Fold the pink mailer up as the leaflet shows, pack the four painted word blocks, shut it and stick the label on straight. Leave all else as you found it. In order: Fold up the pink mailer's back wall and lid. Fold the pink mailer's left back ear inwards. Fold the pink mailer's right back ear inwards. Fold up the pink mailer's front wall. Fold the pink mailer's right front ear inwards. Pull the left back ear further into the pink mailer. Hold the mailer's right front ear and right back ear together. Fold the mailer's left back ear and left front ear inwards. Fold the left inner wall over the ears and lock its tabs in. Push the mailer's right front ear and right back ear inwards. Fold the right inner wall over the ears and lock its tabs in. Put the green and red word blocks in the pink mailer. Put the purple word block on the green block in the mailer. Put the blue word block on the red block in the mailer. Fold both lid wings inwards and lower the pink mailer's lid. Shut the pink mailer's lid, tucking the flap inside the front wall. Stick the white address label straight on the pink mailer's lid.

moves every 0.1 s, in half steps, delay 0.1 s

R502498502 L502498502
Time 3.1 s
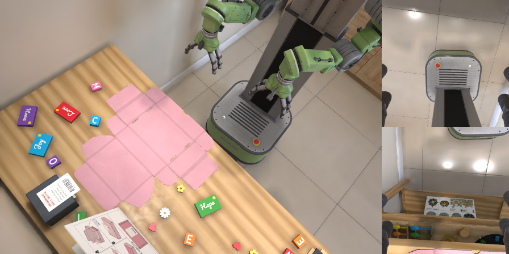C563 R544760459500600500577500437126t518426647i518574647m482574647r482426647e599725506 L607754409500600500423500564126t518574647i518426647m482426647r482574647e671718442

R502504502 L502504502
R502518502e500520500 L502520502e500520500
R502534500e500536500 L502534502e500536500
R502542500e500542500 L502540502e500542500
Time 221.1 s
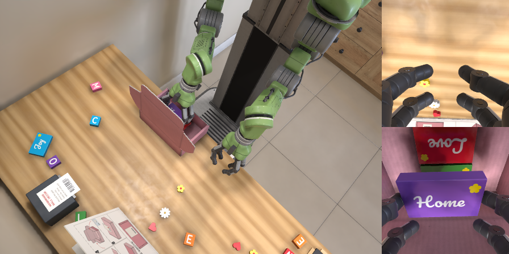C563 R514768390474593474572500431082t519448646i518546646m482541646r482460646e546731479 L559755343479595478572500430027t518522647i518478646m482478646r482522646e612728415

R479572478
R484554484498500500500
R491534491i500497500
R496514498t500501500i500499500
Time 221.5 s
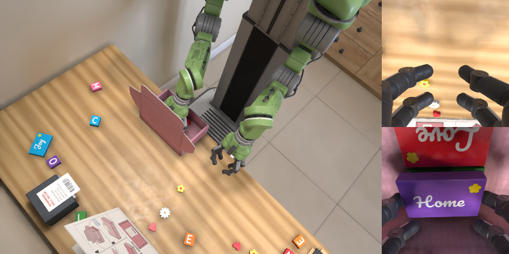C563 R510779386474593474572500431082t519448646i518546646m482541646r482460646e545734477 L559756343479595478572500430027t518522647i518478646m482478646r482522646e612728415

Rt500499500i500501500
Rt500498500i500501500m500502500r500498500
Rt500498500i500502500m500503500r500497500
Rt500497500i500503500m500504500r500496500
Rt500495500i500506500m500508500r500492500
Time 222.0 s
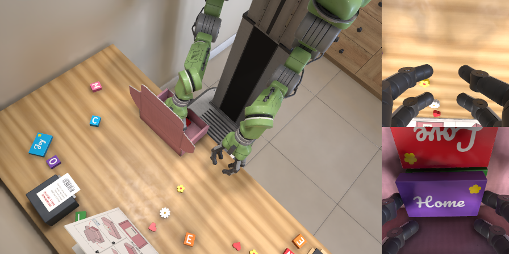C563 R510780386474593473572500431087t519446646i518549646m482544646r482457646e545734477 L559756343479595478572500430027t518522647i518478646m482478646r482522646e612728415

Ri500507500m500511500r500488500
Rt500499500i500505500
Rt500502500
Rt500503500r500498500
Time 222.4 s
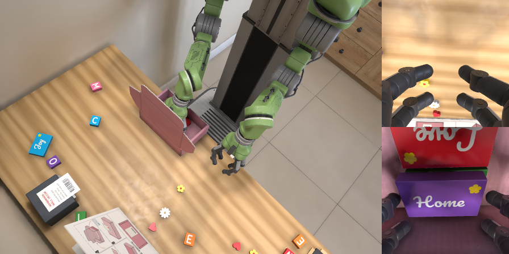C563 R510780386474593473572500431096t519442646i518555647m482554647r482446646e545734477 L559756343479595478572500430027t518522647i518478646m482478646r482522646e612728415

hold
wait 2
R514458515t500498500i500502500m500503500r500498500
R523418528t500494500i500507500m500507500r500493500
R511402541
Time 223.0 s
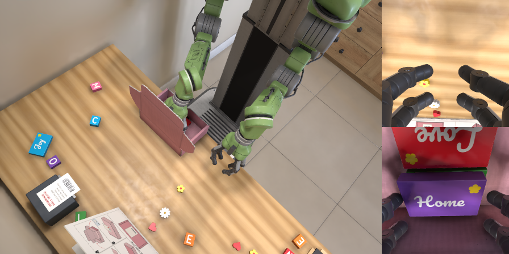C563 R511775388474593473572500431096t519444646i518556647m482556647r482444646e546732479 L559756343479595478572500430027t518522647i518478646m482478646r482522646e612728415

R484412552t500496500
R452434560500502500500
R429452564498502502500
R415462566
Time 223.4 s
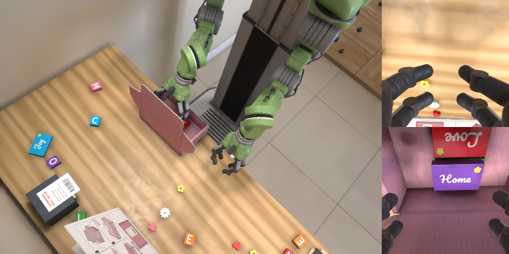C563 R506759399474592472572499430107t519439646i518561647m482561647r482439646e546729485 L559756343478595478572500430027t518522647i518478646m482478646r482522646e612728415

R413464566498502502500
R415466566
R415466566498502504500
R415466566e482498500 Le500498500
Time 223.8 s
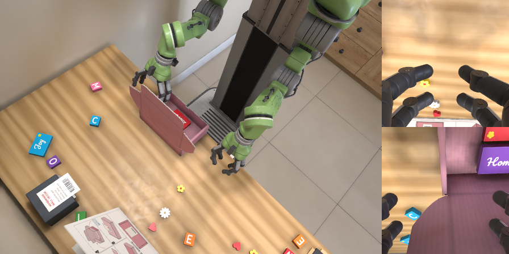C563 R488751412472592471571499430107t519438646i518561647m482561647r482439646e544727488 L559756343479595478572500430027t518522647i518478646m482478646r482522646e612728415

R415466566
R415466564498502502500
R415466564498502504500
R415466566498502504500
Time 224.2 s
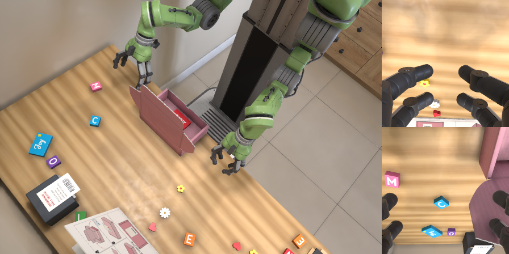C563 R467744427471591469571499429107t519438646i518561647m482561647r482439646e538725487 L559756343479595478572500430027t518522647i518478646m482478646r482522646e612728415

R420468561
R450478540
hold
hold
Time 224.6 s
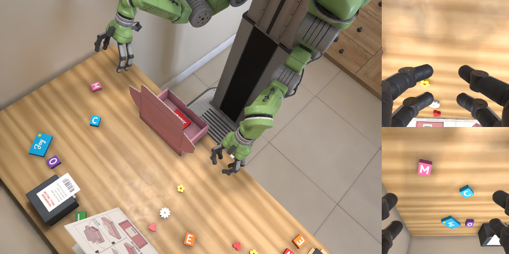C563 R456739435470590469571499429107t519438646i518561647m482561647r482439646e533723487 L559756343479595478572500430027t518522647i518478646m482478646r482522646e612728415

R504498500
hold
B506499500
Re494518497 B518498500
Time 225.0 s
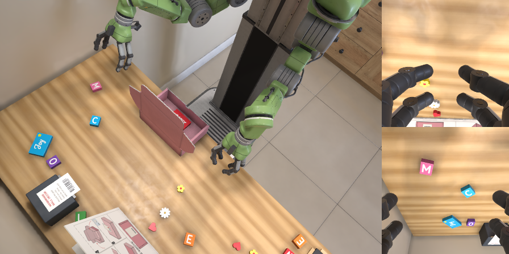C563 R456739435469590469570500429107t519438646i518561647m482561647r482439646e532723486 L559756343479595478572500430027t518522647i518478646m482478646r482522646e612728415

Re494518497 B531497500
R491506495500500500500 B541497500
B549496500
B553495501
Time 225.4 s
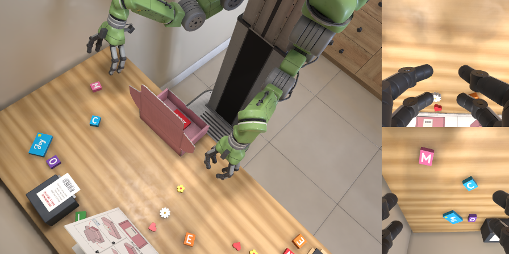C563 R446739427469590469570500429107t519438646i518561647m482561647r482439646e519725476 L549755335478595477572500430027t518522647i518478646m482478646r482522646e599728404

B552495501
B547496500
B539497500
B529497500
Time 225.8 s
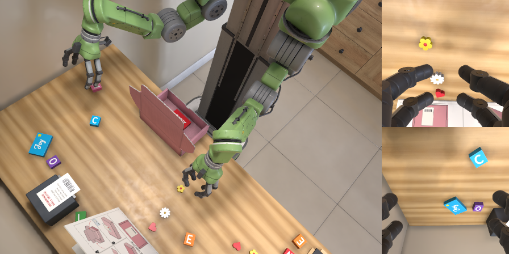C563 R429740413469590469571500429107t519438646i518561647m482561647r482439646e504725463 L532756321479595478572500430027t518522647i518478646m482478646r482522646e584728392

B517498500
hold
hold
R506496503
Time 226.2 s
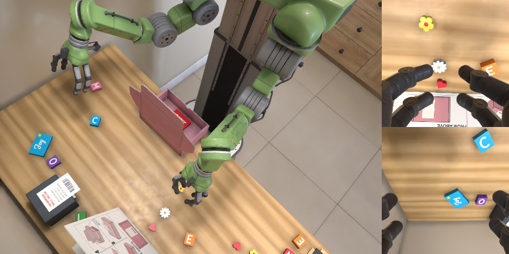C563 R424740409469590469571500429107t519438646i518561647m482561647r482439646e501725461 L527756317479595478572500430027t518522647i518478646m482478646r482522646e581728390

hold
hold
hold
hold
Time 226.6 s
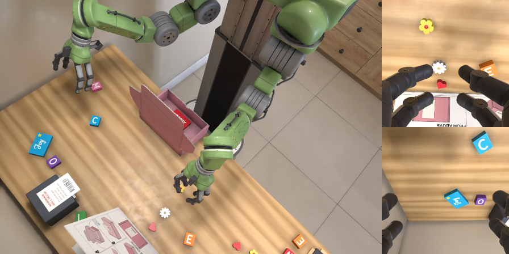C563 R425739409469590469571500429107t519438646i518561647m482561647r482439646e501725460 L528756317479595478572500430027t518522647i518478646m482478646r482522646e581728389

hold
hold
R489512477500516502500
R474528451500530502500
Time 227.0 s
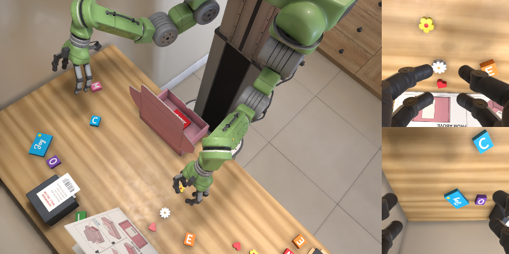C563 R424739409468590469570500428107t519438646i518561647m482561647r482439646e500725459 L528755318479595478572500430027t518522647i518478646m482478646r482522646e581728389

R467536437500538502500
R467536437498538502500
R469534439498538504500
R471532439498540504500
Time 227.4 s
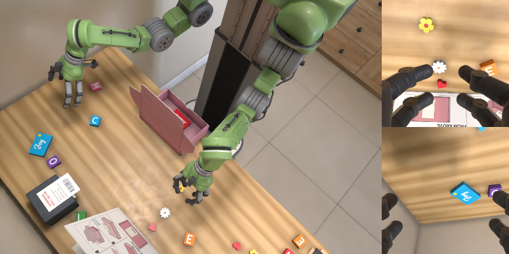C563 R417747396461590479548500413107t519438646i518562647m482561647r482439646e495726451 L527756317479595478572500430027t518522647i518478646m482478646r482522646e581728389

R471532439498540504500
R469534439498538504500
R467534439498538504500
R467534439498538504500
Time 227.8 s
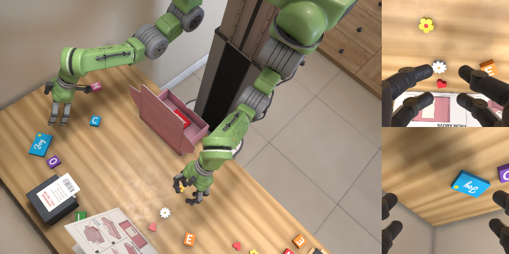C563 R410754384455589491522501402107t519438646i518562647m482561647r482439646e489723440 L528755317479595478572500430027t518522647i518478646m482478646r482522646e581728389

R467534439498538504500
R469534439498538504500
R469532439498538504500
R469530443496536504500
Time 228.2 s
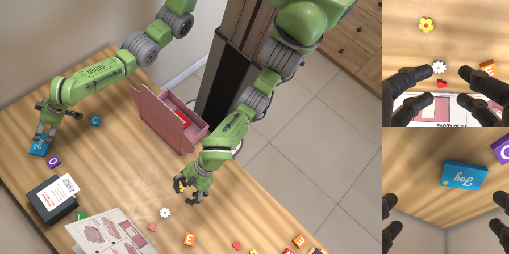C563 R402763370453588506491501400107t519438646i518562647m482561647r482439646e481716425 L528756317479595478572500430027t518522647i518478646m482478646r482522646e581728389

R482518464496522504500
R494504487498508502500
hold
R502498504
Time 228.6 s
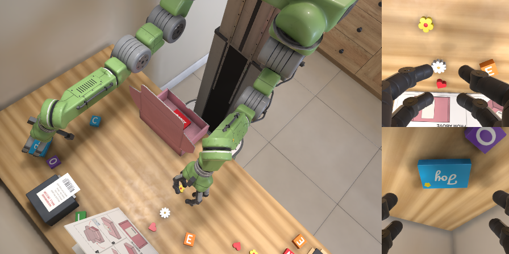C563 R399765365453587510480500402107t519438646i518562647m482561647r482439646e478712419 L528756317479595478572500430027t518522647i518478646m482478646r482522646e581728389

R500504504t500501500i500499500m500499500r500501500
R489530505
R477558507t500503500i500497500m500497500r500503500
R471574507t500505501i500496501m500495501r500505501
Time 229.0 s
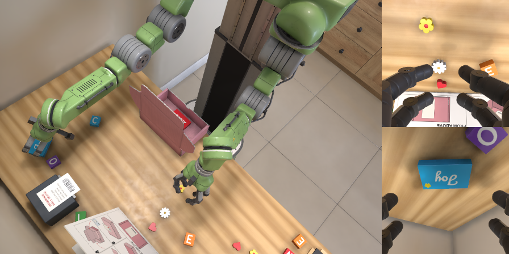C563 R398770366453588510481500402105t519439646i518561647m482561647r482439646e476713419 L528755317479595478572500430027t518522647i518478646m482478646r482522646e581728389

R473572507t500509501i500489502m500489502r500512502
R479554506t500500501i500497500m500497500r500503500
R487534506t500502500i500492500m500493500r500507500
R494514505t500496499i500505499m500506499r500494499
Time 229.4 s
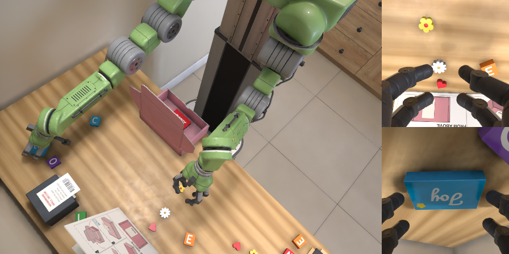C563 R392783366453588510480501402093t519444648i518554648m482553648r482447647e472713417 L528756317479595478572500430027t518522647i518478646m482478646r482522646e581728389

R500504504m500506499
Ri500507499
Rt500505500i500499500m500498500r500502500
Rt500509500i500491500m500491500r500510500
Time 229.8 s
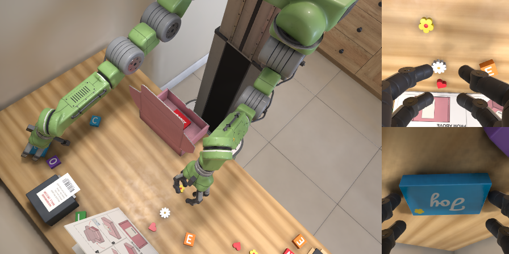C563 R392784367452587509481500402099t519442647i518557647m482558647r482442647e472713418 L528755317479595478572500430027t518522647i518478646m482478646r482522646e581728389

Rt500507500i500489500m500489500r500511500
Rt500502500i500495500m500495500r500504500
Ri500495500m500496500r500504500
Ri500496500
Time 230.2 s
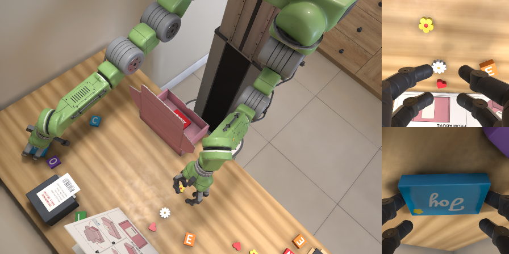C563 R392784367452587509481500402085t519449647i518549646m482547647r482454647e472713418 L528756317479595478572500430027t518522647i518478646m482478646r482522646e581728389

Rt500502500
Rt500505500r500501500
Rt500510500i500485500m500486499r500513499
Rt500518499i500471497m500473496r500527496
Rt500521498i500465495m500470494r500529494
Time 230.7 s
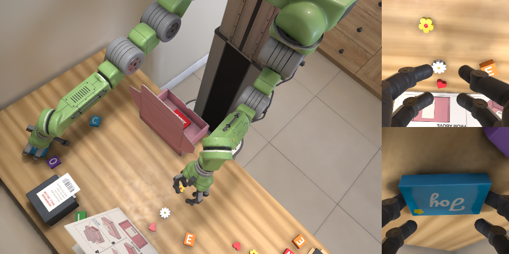C563 R392784367452587509481500402080t519452647i518548646m482528645r482472645e472713418 L528756317479595478572500430027t518522647i518478646m482478646r482522646e581728389

Rt500515499i500476498m500489498r500511498
Rt500510499i500483499m500506502r500494502
Rt500507500i500488500m500515504r500485504
Rt500505500i500491500m500515503r500485503
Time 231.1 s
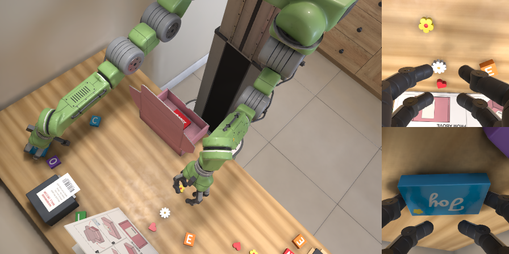C563 R392784367452587509481500402080t519451646i518548646m482528645r482472645e472713418 L528756317479595478572500430027t518522647i518478646m482478646r482522646e581728389

R504494502t500503500i500494500m500513501r500488501
R516462500t500502500i500496500m500509500r500491500
R530424497500498502500t500501500i500497500m500507500r500493500
R543406505498490500500i500498500r500495500
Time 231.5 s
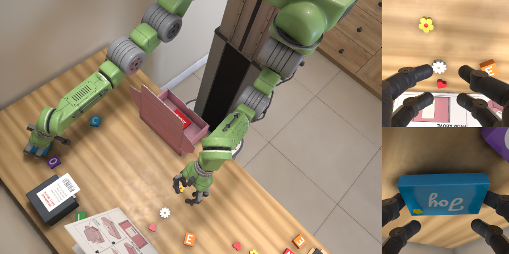C563 R395777366452587509481500402082t519450646i518548646m482541646r482459646e475714419 L527756317479595478572500430027t518522647i518478646m482478646r482522646e581728389

R553412520500482500500t500501500m500503500
R554428532502474498500i500499500m500503500r500498500
R551442541502470498500r500498500e540530554
R547454545502466498500i500497500m500501500r500499500e538532554
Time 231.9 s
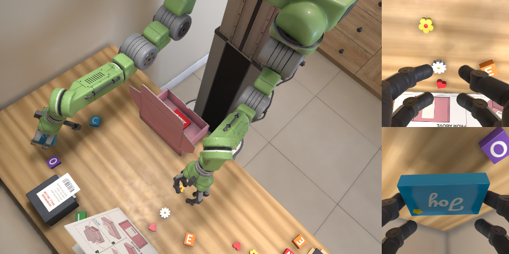C563 R406762372452588500499499400083t519450646i518549646m482544646r482456647e485720430 L528756317479595478572500430027t518522647i518478646m482478646r482522646e581728389

R545460545502466498500t500504500i500494500m500497500r500503500
R545462543502466498500t500505500i500492500m500495500r500505500
R545464545502466498500m500495500
R545462545502464498500t500506500i500492500m500496500r500504500
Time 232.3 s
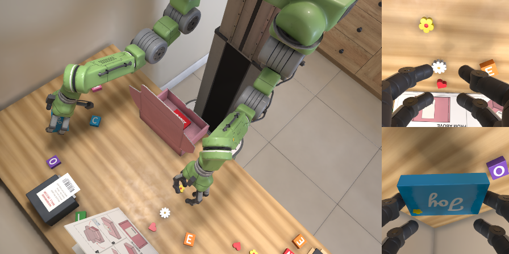C563 R416754381454588487527500404081t519450646i518548646m482540646r482460647e493725442 L528756317479595478572500430027t518522647i518478646m482478646r482522646e581728389

R545462545502464496500i500494500m500499500r500501500
R545462543502464496500t500505500i500495500m500501500r500499500
R545464543502466498500t500504500m500502500r500498500
R543464545502466498500i500496500m500502500r500498500
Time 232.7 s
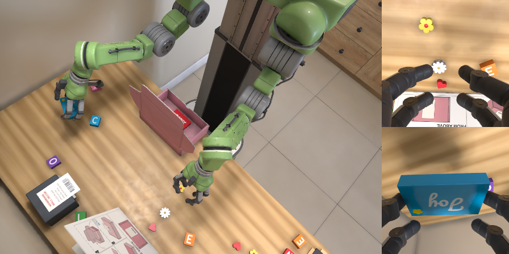C563 R426747390460589477550500414081t519451646i518548646m482540646r482460647e499726451 L528756317479595478572500430027t518522647i518478646m482478646r482522646e581728389

R545462545502464496500t500503500m500502500r500498500
R545462545500464496500r500498500e520496534
R543464541500466498500i500496500e515504524 Le500500498
R527476527502478498500m500501500e506504513
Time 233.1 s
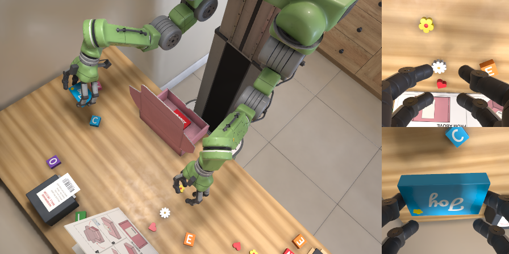C563 R435740398468589468570500428082t519451646i518548646m482542646r482458647e504726458 L528756317479595478572500430027t518522647i518478646m482478646r482522646e581728389

Rr500499500e498498502
Rm500501500 L500500500
Rt500502500
Re500500500 Le500498500
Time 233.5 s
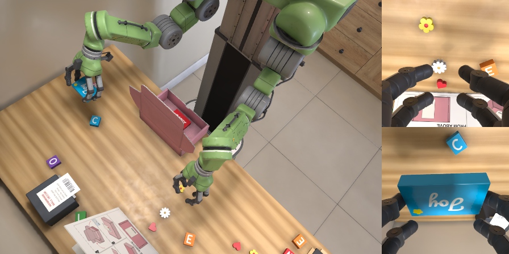C563 R435739398469590469571499429082t519451646i518548646m482542646r482458647e504726459 L528756317479595478572500430027t518522647i518478646m482478646r482522646e581728389

R502486502e500492500 L502488502e500488500
R502470502i500497500e498478498 L502470502e498476498
R502456502e498464498 L502456502e498466496
R502456502e498460498 L502456502e498462498
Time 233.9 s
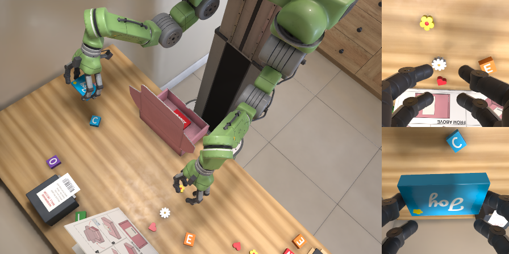C563 R435734399469590469571499429082t519450646i518548646m482542646r482458647e504721458 L528750317479595478572500430027t518522647i518478646m482478646r482522646e581724389

R500458502e500462500 L500460502e500462498
R500462502e500464500 L500464502e500462500
R500470502e502468502 L502470502e500466502
Re504482504 L502486502e502480502
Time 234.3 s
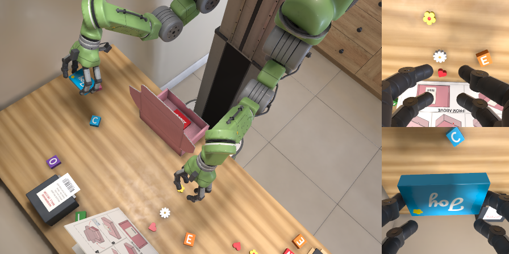C563 R435726399469590469571499429082t519450646i518549646m482542646r482458647e504714458 L528742317479595478572500430027t518522647i518478646m482478646r482522646e581716389

Re504494502 Le502494502
hold
hold
B499500500
B492500500
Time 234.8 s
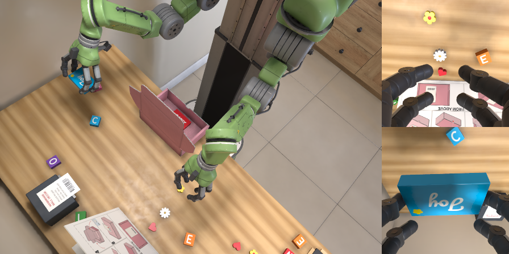C563 R435726399469590469571499429082t519450646i518549646m482542646r482458647e504713459 L528743317479595478572500430027t518522647i518478646m482478646r482522646e581715389

B481501500
B469502500
R511492509498500502500 B458502500
B448502500
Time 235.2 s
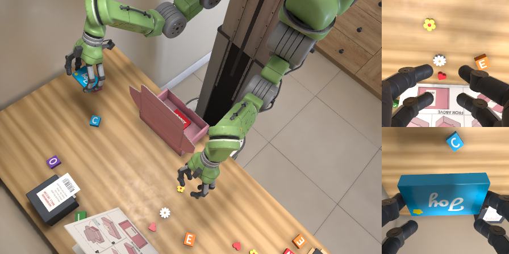C563 R441727404470590469571499429082t519450646i518549646m482542646r482458647e514713467 L534743323479595478572500430027t518522647i518478646m482478646r482522646e590715398

B440503499
B435504499
B432504500
B432503500
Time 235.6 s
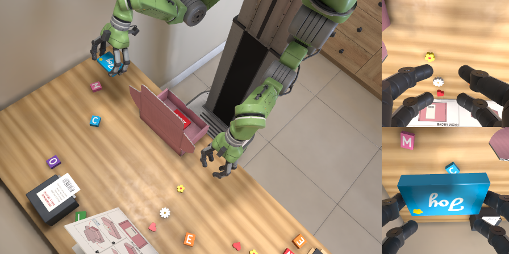C563 R461726422469590468571499429082t519450646i518549646m482542646r482458647e533713484 L553742341479595478572500430027t518522647i518478646m482478646r482522646e609715415

B434503499
B439503499
B444503500
B453502500
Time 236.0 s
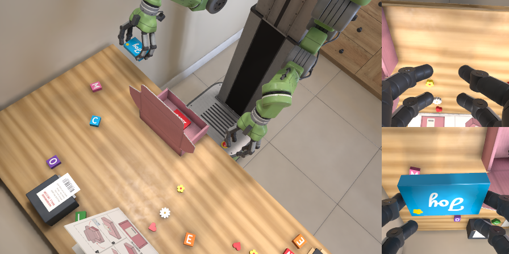C563 R481726440469590468570500429082t519450646i518549646m482542646r482458647e552713502 L573742359478595478572500430027t518522647i518478646m482478646r482522646e628715432

B463502500
B475501500
B487501500
hold
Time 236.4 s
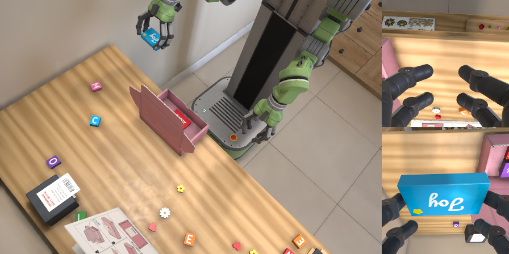C563 R492726450468589468570500429082t519450646i518549646m482542646r482458647e561713510 L584742369478595477572500430027t518522647i518478646m482478646r482522646e637715440

hold
hold
hold
hold
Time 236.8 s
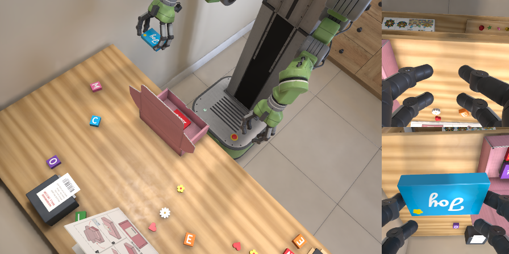C563 R491727449469590469570500429082t519450646i518549646m482542646r482458647e561713509 L583743367479595478572500430027t518522647i518478646m482478646r482522646e637715440

R510500501
R523520471
R537544439
R548554424502498498500
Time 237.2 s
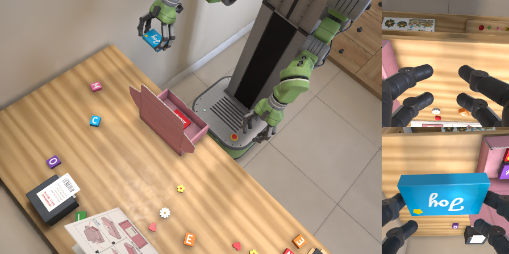C563 R496731444469590469570500429082t519450646i518549646m482542646r482458647e562715508 L584742368479595478572500430027t518522647i518478646m482478646r482522646e637715440

R552554422
R552554424
R552554428500500500500
R552552428
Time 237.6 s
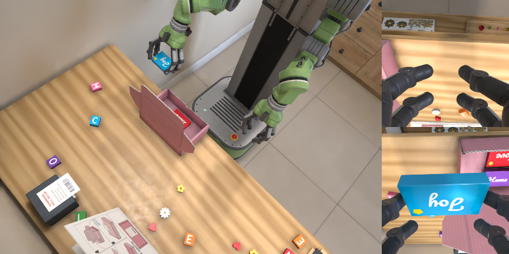C563 R504741429470590470571500429082t519450646i518549646m482542646r482458647e564718504 L583743368479595478572500430027t518522647i518478646m482478646r482522646e637715440

R552552426500498498500
R552554424500498498500
R552554424 L500500500
R552554424500498500500
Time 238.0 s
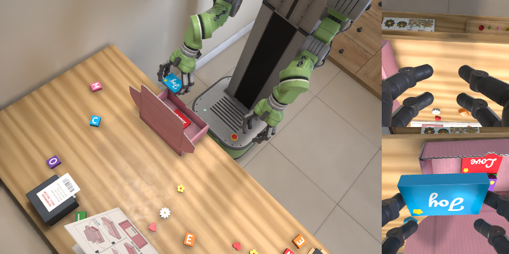C563 R517754411471591471571500430082t519450646i518549646m482542646r482458647e565720497 L584743368479595478572500430027t518522647i518478646m482478646r482522646e637715440

R548550430
R531530458
R513510486
hold
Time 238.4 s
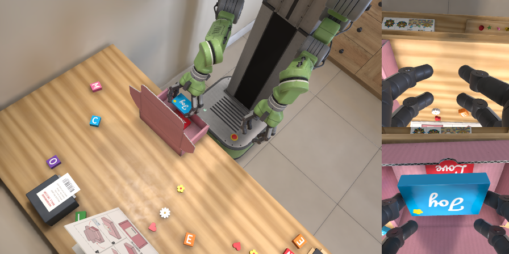C563 R523761401471591471572501430082t519450646i518549646m482542646r482458647e565721491 L584743368479595478572500430027t518522647i518478646m482478646r482522646e637715440

hold
R498498504500500498500
hold
R496514496
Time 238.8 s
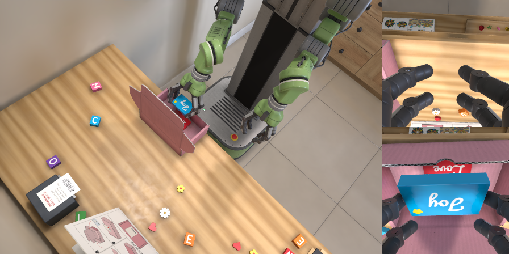C563 R523761401472591471572500430082t519450646i518549646m482542646r482458647e565721491 L584743368479595478572500430027t518522647i518478646m482478646r482522646e637715440

R491542489500498500500
R486564485500498498500
R486574487
R489564491500500500500
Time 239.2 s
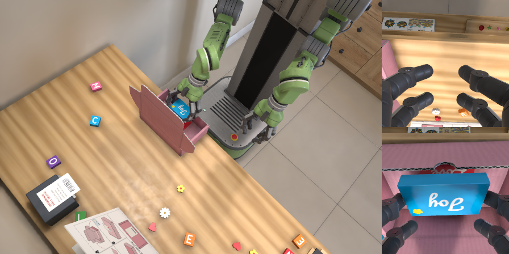C563 R521773398473592471572499431082t519450646i518549646m482542646r482458647e564723489 L584743368479595478572500430027t518522647i518478646m482478646r482522646e637715440

R494546497
R496524500t500501500i500498500
Rt500499500i500500501
R500500502i500501500m500501500r500499500
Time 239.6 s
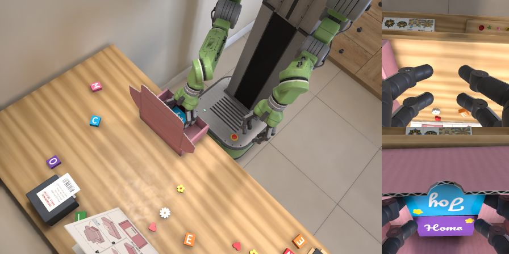C563 R520780397473592471572500431083t519450646i518549646m482542646r482458647e563724488 L584743368479595478572500430027t518522647i518478646m482478646r482522646e637715440

Rt500498500i500502500m500502500r500498500
Rt500498500i500502500m500503500r500497500
Rt500497500i500504500m500505500r500495500
Rt500495500i500507500m500511500r500489500
Rt500497500i500504500
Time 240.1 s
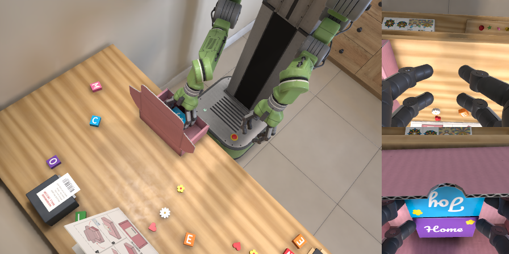C563 R520780397473592471572500431090t519447646i518552647m482546646r482454647e563724488 L584743368479595478572500430027t518522647i518478646m482478646r482522646e637715440

hold
hold
hold
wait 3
R509454509t500511500i500495500m500494500r500506500 L484494500500514498500
